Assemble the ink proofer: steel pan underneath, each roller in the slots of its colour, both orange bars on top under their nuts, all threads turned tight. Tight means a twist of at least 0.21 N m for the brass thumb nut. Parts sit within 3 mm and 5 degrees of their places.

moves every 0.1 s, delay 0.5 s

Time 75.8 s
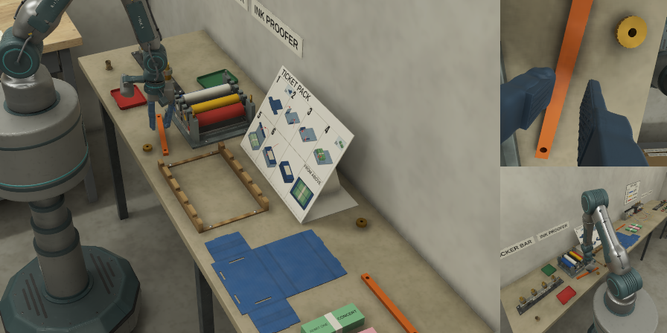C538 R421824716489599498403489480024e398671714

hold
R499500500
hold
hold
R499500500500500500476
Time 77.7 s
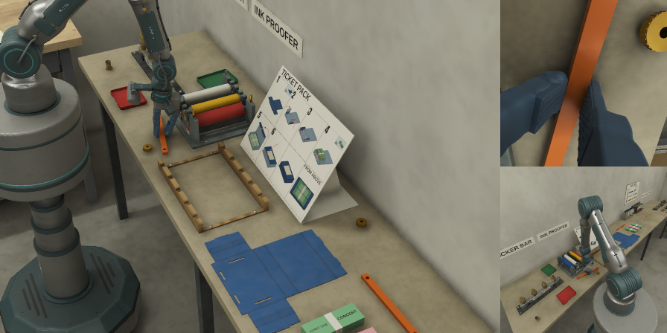C538 R423829717485599497403485480017e402675715

R521451512499495500500
R529459516500496500500
R537469520500496500500
R543482523500495500500
R546493524500495500500
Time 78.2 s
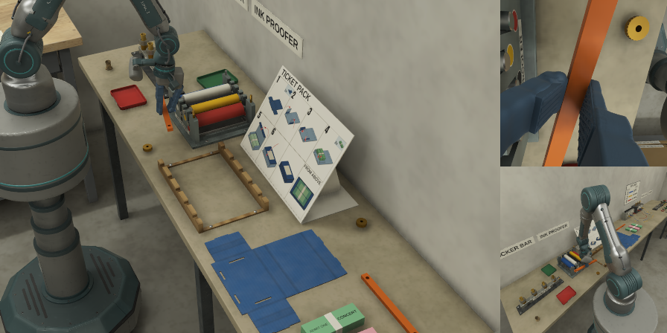C538 R430801721486599496405486473017e385661715

R547500525501496499500
R547503525501496499500
R546505525500496499500
R545507524500496499500
R541508522501497499500
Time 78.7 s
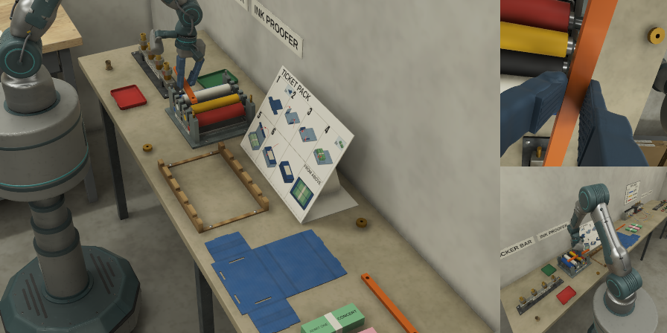C538 R449790731486599494407484466017e389664719

R535508519501497499500
R525506513
R515504508500498498500
R506501504
hold
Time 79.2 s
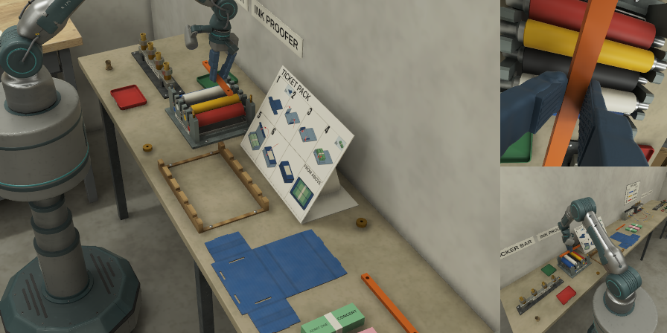C538 R476794745486599494410484459017e404681726

R499498500
hold
R500499500
R503501502
R507502504500501501500
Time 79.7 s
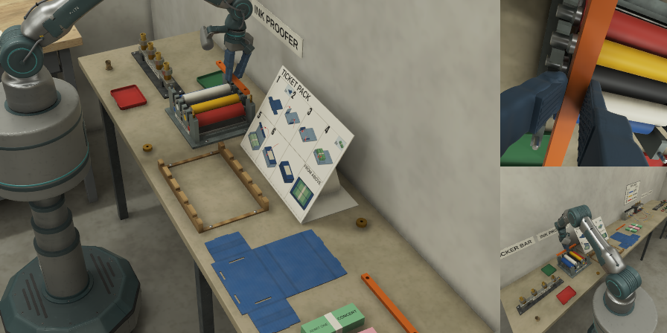C538 R482796748487599493411486457017e409688729

R509503505
R508504504500500501500
R504504503
R500504501
R499505500
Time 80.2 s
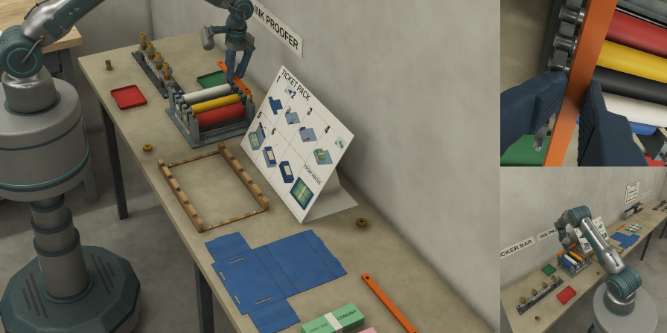C538 R485797749486599493411485458017e411691730

R498507500
R499508500
R499507500
R499504501
R499503501
